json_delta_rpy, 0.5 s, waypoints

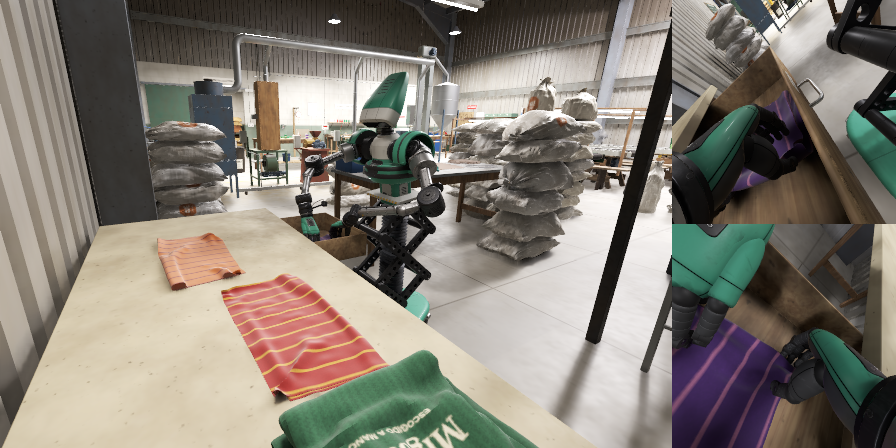R 486 43 722, 1 -22 -98, 0 98 -22, 36, tips 15 21 124, 21 73 125, 4 73 125, -12 73 122, -28 75 110. L 329 45 722, 0 -17 -99, -1 99 -17, 37, tips 15 -21 124, 21 -73 126, 4 -73 126, -13 -73 122, -27 -75 109. Base. Camera 1087 1356 1268, -46 -84 -29, -88 48 1

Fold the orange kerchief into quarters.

{"right": {"position": {"x": -0.5, "y": -2.6, "z": 163.0}, "rotation": {"roll": 14.2, "pitch": 0.0, "yaw": 0.0}, "thumb": {"thumb_x": -0.1, "thumb_y": 0.1, "thumb_z": 0.0}, "index": {"index_x": -0.3, "index_y": -0.2, "index_z": -0.1}, "middle": {"middle_x": -0.1, "middle_y": -0.2, "middle_z": 0.2}, "ring": {"ring_x": -0.2, "ring_y": 0.1, "ring_z": -0.3}, "little": {"little_x": -0.1, "little_y": -0.9, "little_z": -0.3}}, "left": {"position": {"x": 1.0, "y": -2.5, "z": 163.6}, "rotation": {"roll": 7.8, "pitch": 0.1, "yaw": -0.1}, "grip": 0.39, "thumb": {"thumb_x": -0.1, "thumb_y": 0.2, "thumb_z": 0.2}, "index": {"index_x": 0.2, "index_y": -0.3, "index_z": -0.2}, "middle": {"middle_x": 0.2, "middle_y": -0.3, "middle_z": 0.0}, "ring": {"ring_x": 0.0, "ring_y": -0.1, "ring_z": 0.0}, "little": {"little_x": 0.1, "little_y": -0.1, "little_z": 0.0}}, "base": {"forward": 0.0, "left": -0.1, "turn_left": 0.0}}
